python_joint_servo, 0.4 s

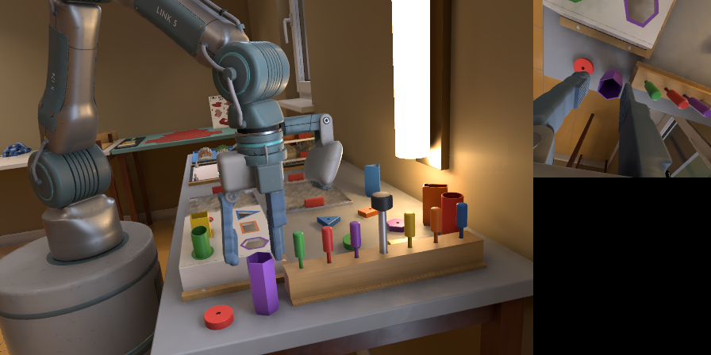R joints 53 23 105 0 52 43, 340 -410 94, 0 1 -100, 99 -11 0, 50. Torso joints 105. Base. Camera 197 -886 336, 28 92 -26, 94 -32 -11
arm.servo_j([0.926, 0.393, 1.836, 0.001, 0.916, 0.757])
arm.gripper.move(0.050)
torso.move(0.105)
base.move(0.000, 0.000, 0.000)

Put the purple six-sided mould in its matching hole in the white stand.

arm.servo_j([0.928, 0.419, 1.865, 0.001, 0.859, 0.755])
